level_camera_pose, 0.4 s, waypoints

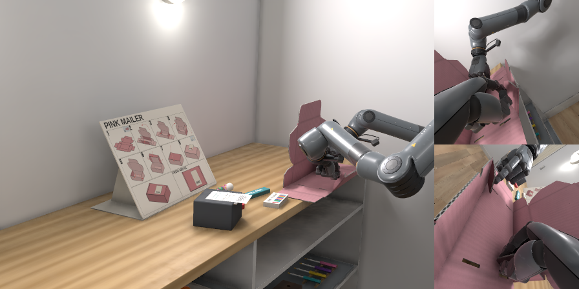R 423 536 2004, -29 93 23, -76 -8 -64, 0, tips 16 39 123, 24 53 124, 6 53 125, -13 54 122. L 379 526 1773, 11 97 21, -45 24 -86, 0, tips 35 -77 94, 30 -111 120, 6 -40 65, -13 -37 59. Base. Camera 1406, 0 22 98, 100 -2 0
R606634751471593523424492436000t500500500i500500500m500500500r500500500 L595631693511597521455524414000t500500500i500500500m500500500r500500500 B500500500

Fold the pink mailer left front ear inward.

R606637752472593522423492436000t503519493i499493497m500493497r500497499 L589620685509596525468526409000i500501500m500501500
